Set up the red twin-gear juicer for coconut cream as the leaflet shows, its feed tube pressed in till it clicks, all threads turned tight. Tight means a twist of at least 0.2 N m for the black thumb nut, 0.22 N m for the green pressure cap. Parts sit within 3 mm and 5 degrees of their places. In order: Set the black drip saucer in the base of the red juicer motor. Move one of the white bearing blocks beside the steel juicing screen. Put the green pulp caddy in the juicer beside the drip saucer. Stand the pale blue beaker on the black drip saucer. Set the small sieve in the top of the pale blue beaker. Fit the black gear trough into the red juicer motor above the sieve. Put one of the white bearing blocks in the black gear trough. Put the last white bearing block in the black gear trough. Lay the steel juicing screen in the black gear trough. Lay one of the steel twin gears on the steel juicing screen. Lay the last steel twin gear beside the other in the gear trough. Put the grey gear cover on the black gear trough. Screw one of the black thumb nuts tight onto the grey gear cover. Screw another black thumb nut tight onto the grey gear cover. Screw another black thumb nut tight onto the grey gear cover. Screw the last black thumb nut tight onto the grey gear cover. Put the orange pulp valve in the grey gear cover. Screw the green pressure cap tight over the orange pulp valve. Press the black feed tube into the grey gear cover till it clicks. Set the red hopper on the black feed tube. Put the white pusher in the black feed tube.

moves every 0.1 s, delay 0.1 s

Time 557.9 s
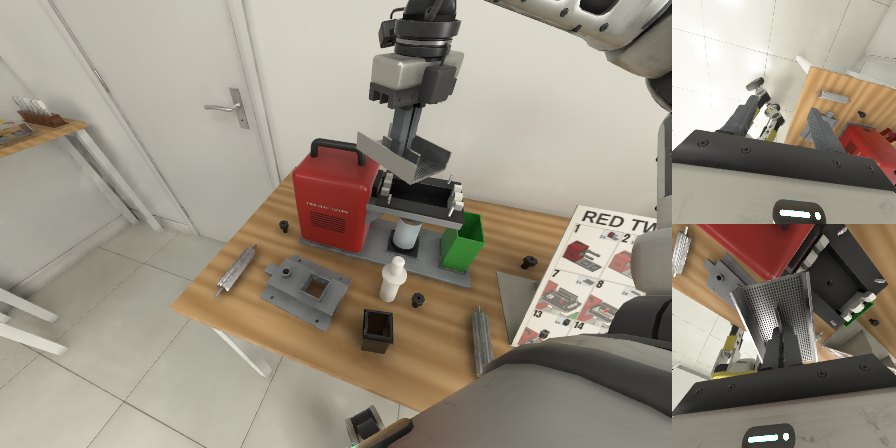C545 R526544333500600500584500554003e592508311 L399540279500600500531500595070e379504212 E478545

B500500419
B500500418
B500500419
B500500422
B500500425
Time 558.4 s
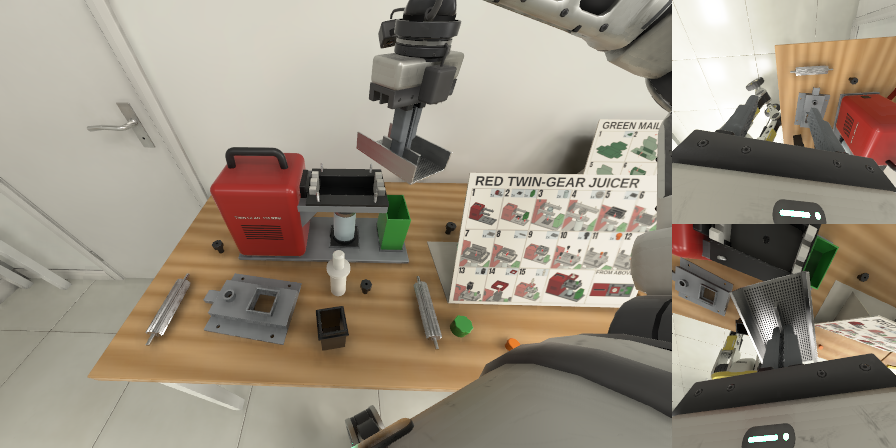C545 R526544333500600500584500554003e592508311 L399540279500600500531500595070e379504212 E478545

B500500429
B500500434
B500500440
L499500499 B500500447
B500500455
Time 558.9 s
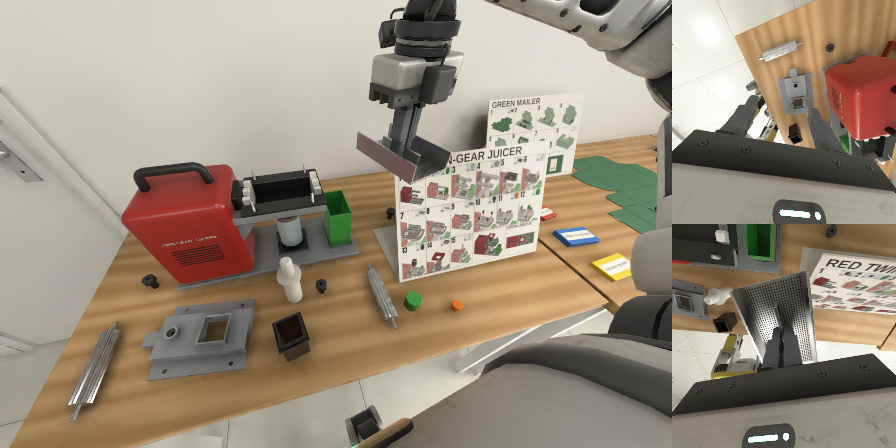C545 R526544333500600500584500554003e592508311 L399540279500600500531500595070e379504212 E478545

R499499500 B500500463
B500500472
L500500499 B500500482
B500500491
R499500499 L499500499
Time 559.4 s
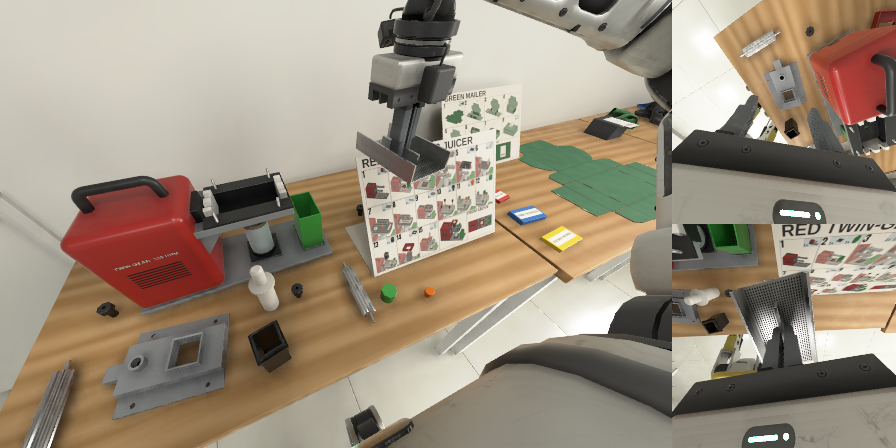C545 R526544333500600500584500554003e592508311 L399540279500600500531500595070e379504212 E478545

hold
R499499500
hold
hold
R487498502500494500500
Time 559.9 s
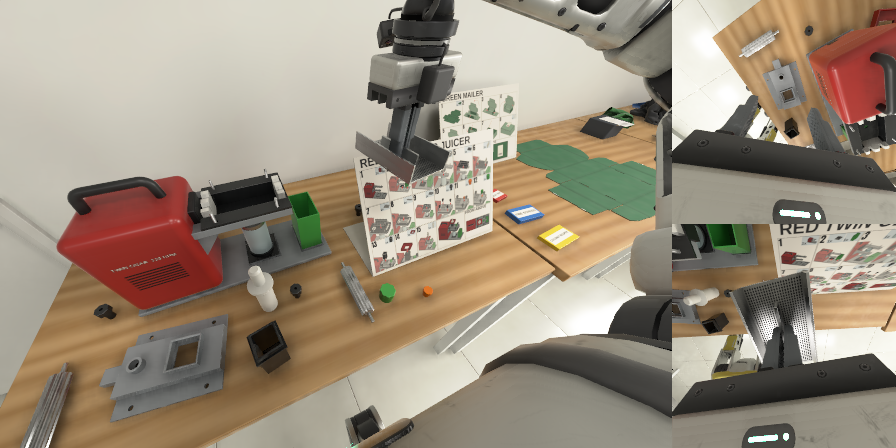C545 R525543333500600500584500554003e591508311 L399540279500600500531500595070e379504212 E478545

R472496505500486500500
R454497509500479500500
R443498512500475500500
R441503512500472500500
R443507511501471501500
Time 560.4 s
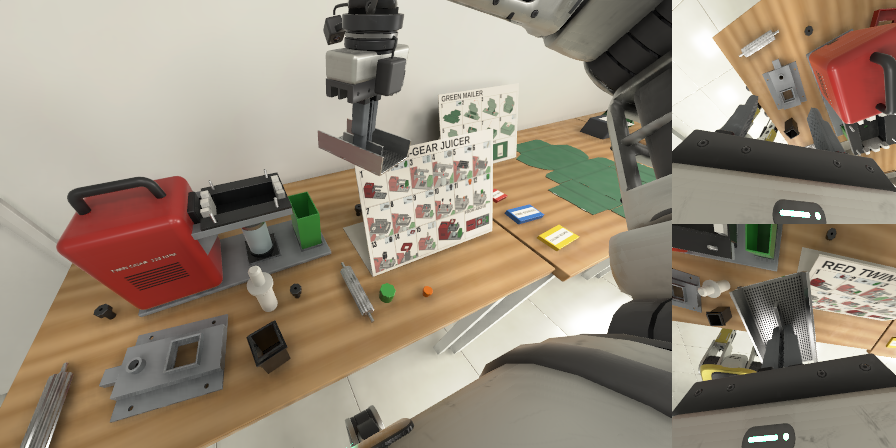C545 R502543338501600499557500582003e569505320 L399540279500600500531500595070e379504212 E478545

R445510511501470501500
R447513511501470501500
R448518510501471501500
R449522510501471500500
R448525511501470500500
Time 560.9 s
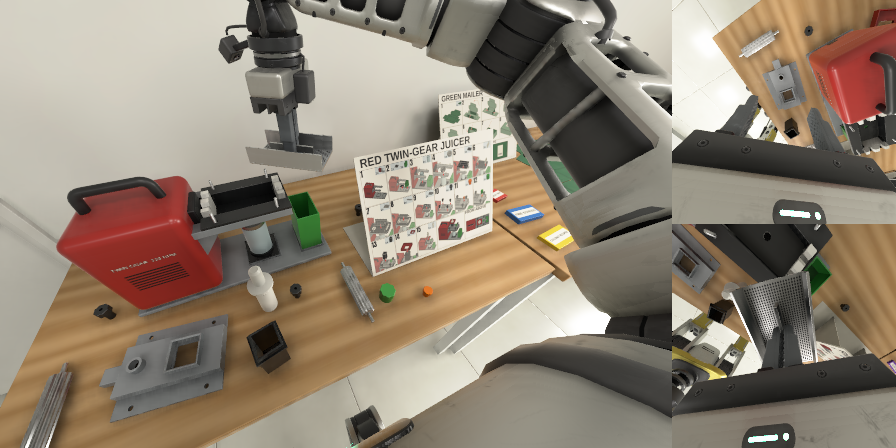C545 R476550342500600500511500599003e541509323 L399540279500600500531500595070e379504212 E478545

R447527511500471501500
R451529511500473501500
R458529510501477501500
R473527506501485500500
R488523503501493500500
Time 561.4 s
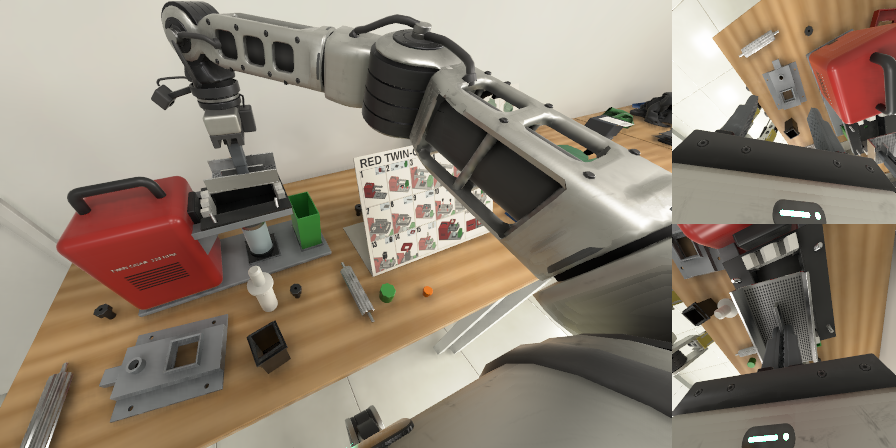C545 R450565347500600499464501593003e514518315 L399540279500600500531500595070e379504212 E478545

R498514502
hold
hold
hold
hold
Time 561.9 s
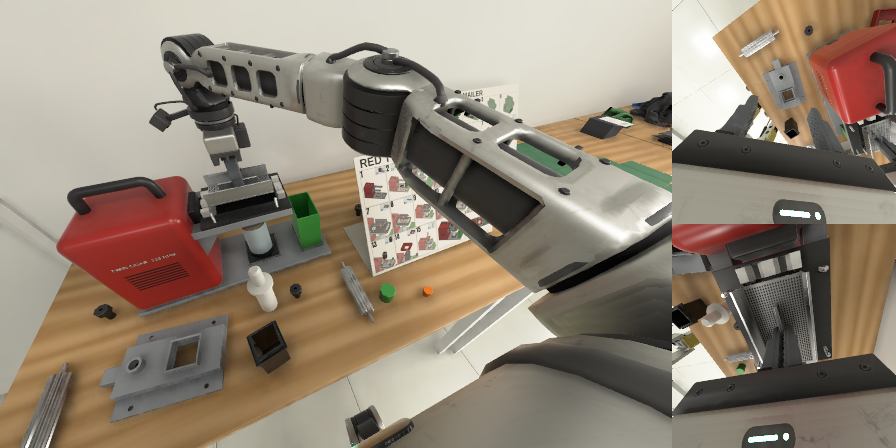C545 R449570348500600500461500592003e513520315 L399540279500600500531500595070e379504212 E478545

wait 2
R500502500
R500505500
R501507500
R500508500
R500513500
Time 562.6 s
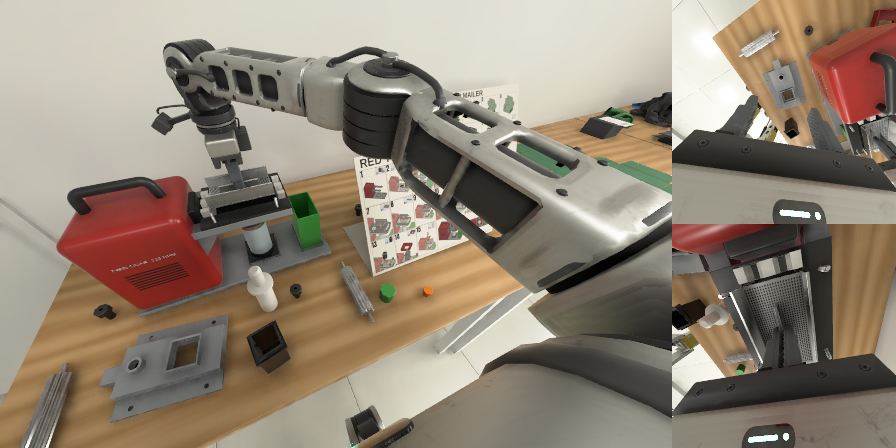C545 R449573348500600500461500592003e514522316 L399540279500600500531500595070e379504212 E478545

R500519500
R500523501
R500522500
R501519500
R500514500
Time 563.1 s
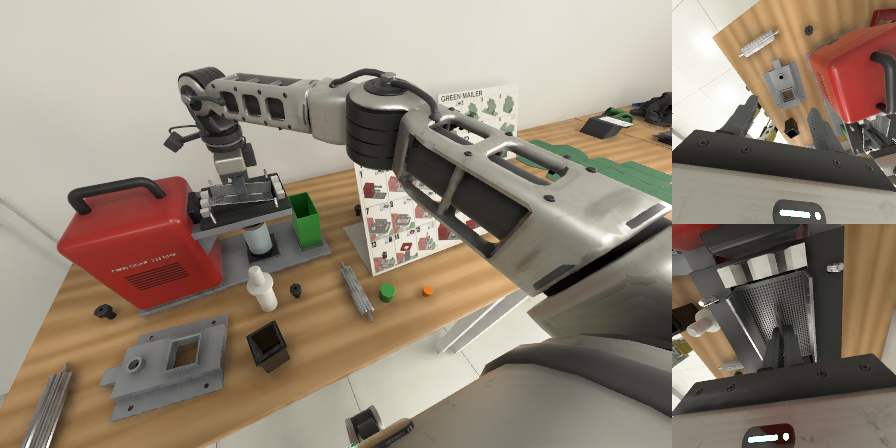C545 R449581348499600500461500592004e514526317 L399540279500600500531500595070e379504212 E478545

hold
hold
hold
R500505500
R500496500
R500487500
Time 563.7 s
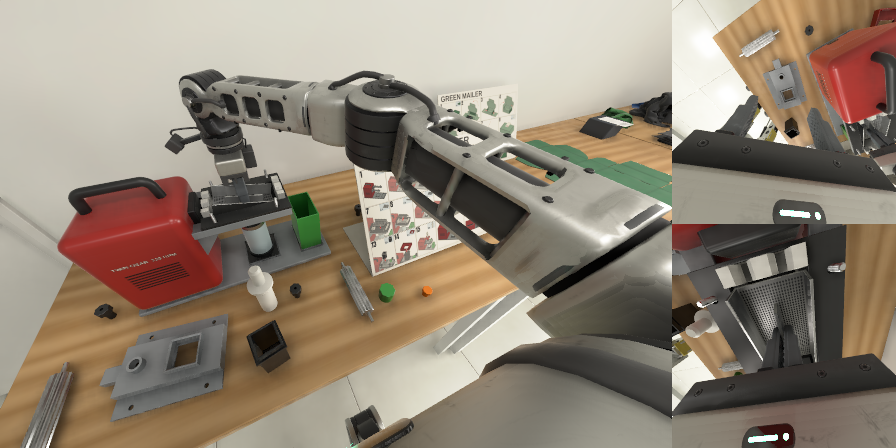C545 R449580348500600500461500592003e514525316 L399541279500600500531500595070e379504212 E478545

R500478499
R500476499
R500478500
R500487500
hold
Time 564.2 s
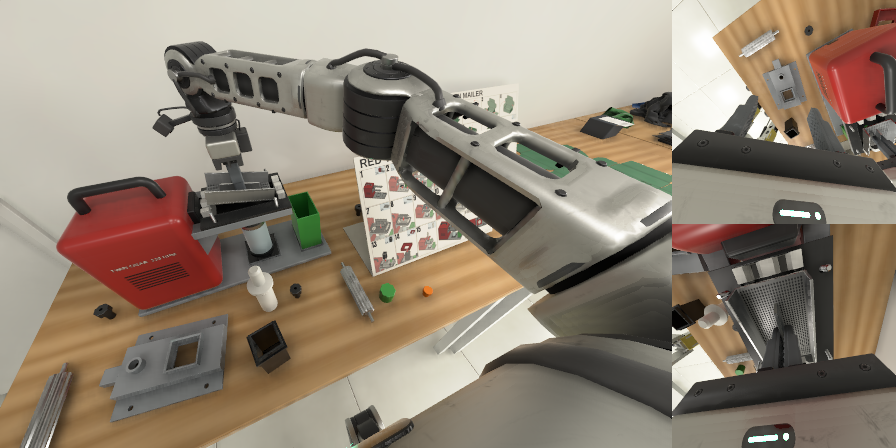C545 R449570348500600500461500592003e513520315 L399540279500600500531500595070e379504212 E478545

hold
hold
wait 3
R500500501502499495500
R501500501504499490500
R500500500506500488500
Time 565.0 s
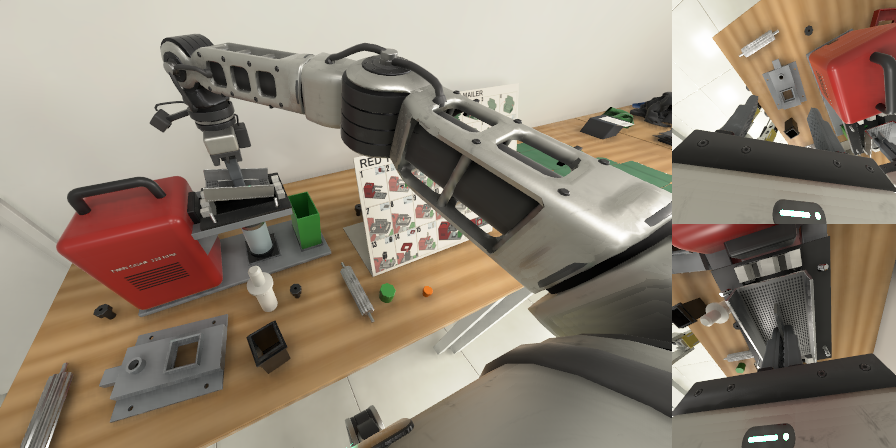C545 R449570348507600502460501592003e509520312 L399540279500600500531500595070e379504212 E478545

R500500500506500488500
hold
R500500500501500497500
R501502501
R500503500
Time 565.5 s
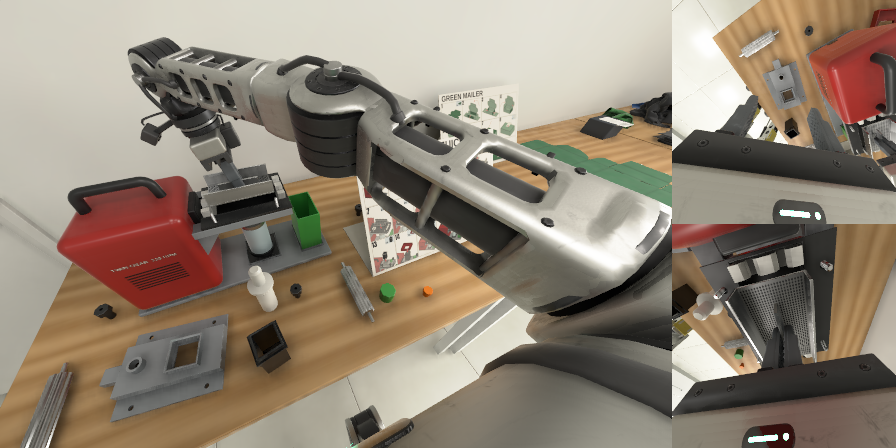C545 R449571348519598508460500592003e500521305 L399540279500600500531500595070e379504212 E478545

R500504500
R500505499
R500505500
R500504500
R500502500
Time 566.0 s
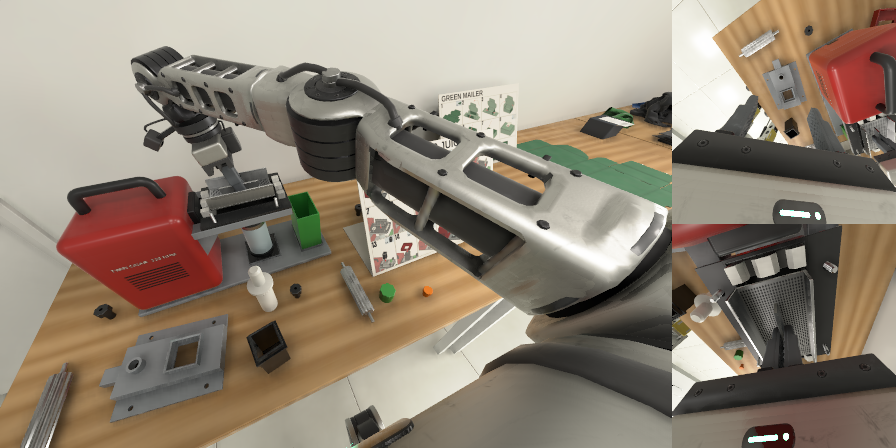C545 R449573348519598508461500592003e501523306 L399540279500600500531500595070e379504212 E478545

hold
hold
hold
R500509499
R500518500
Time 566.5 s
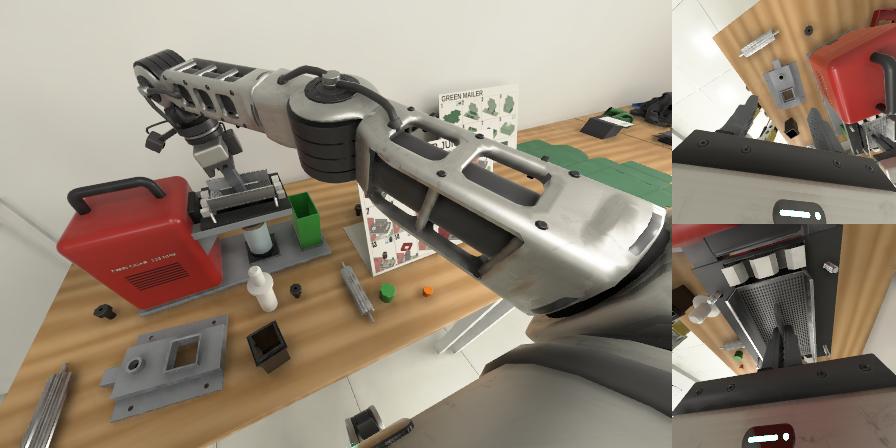C545 R449575348519598508460500592003e501523307 L399540279500600500531500595070e379504212 E478545

R500522500
R500521500
R500520500
R500515500
hold
